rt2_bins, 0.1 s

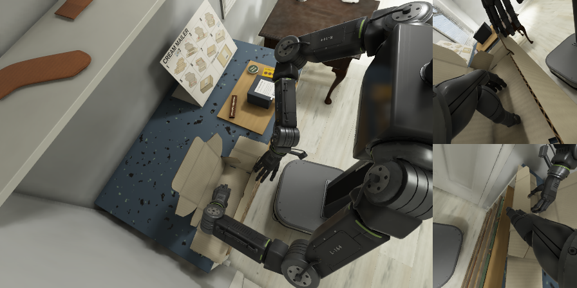R 295 84 865, -15 -26 -96, 49 82 -30, 25, tips 46 87 63, 23 120 81, 4 129 85, -23 107 94, -34 104 71. L 453 266 815, 7 -1 -100, -3 100 -1, 64, tips 13 -2 104, 18 -77 106, 3 -80 105, -10 -81 102, -23 -81 89. Base. Camera 312 391 1759, 25 -34 -91, -94 -31 -14

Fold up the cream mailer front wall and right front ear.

0 122 118 123 129 128 120 176 128 128 128 128 128 128 128 128 128 129 130 127 128 128 128 128 128 128 128 128 128 42 128 128 128 128 128 128 128 128 128 128 128 128 128 128 128 128 128 128
